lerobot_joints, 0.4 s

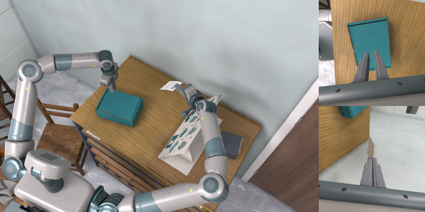R joints 134 57 -125 93 -33 37 41, 723 -272 362, 54 70 -47, 17 45 88, 0. L joints 125 17 -119 81 -55 79 -33, 660 83 230, 3 0 -100, 100 7 3, 14. Torso joints 645. Base. Camera -98 -521 1544, 49 21 -85, 39 -92 0
{"right_j1.pos": 133.6, "right_j2.pos": 57.2, "right_j3.pos": -125.4, "right_j4.pos": 92.6, "right_j5.pos": -32.5, "right_j6.pos": 37.1, "right_j7.pos": 40.7, "right_grip.pos": 0, "left_j1.pos": 125.0, "left_j2.pos": 16.5, "left_j3.pos": -119.1, "left_j4.pos": 80.9, "left_j5.pos": -55.4, "left_j6.pos": 79.4, "left_j7.pos": -33.1, "left_grip.pos": 11, "t1.pos": 645.1, "forward.pos": 0.0, "left.pos": 0.0, "turn_left.pos": 0.0}

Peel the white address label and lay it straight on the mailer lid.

{"right_j1.pos": 128.9, "right_j2.pos": 51.7, "right_j3.pos": -128.5, "right_j4.pos": 104.0, "right_j5.pos": -35.5, "right_j6.pos": 15.8, "right_j7.pos": 46.7, "right_grip.pos": 0, "left_j1.pos": 125.1, "left_j2.pos": 16.6, "left_j3.pos": -119.1, "left_j4.pos": 81.0, "left_j5.pos": -55.4, "left_j6.pos": 79.4, "left_j7.pos": -33.1, "left_grip.pos": 11, "t1.pos": 645.1, "forward.pos": 0.0, "left.pos": 0.0, "turn_left.pos": 0.0}
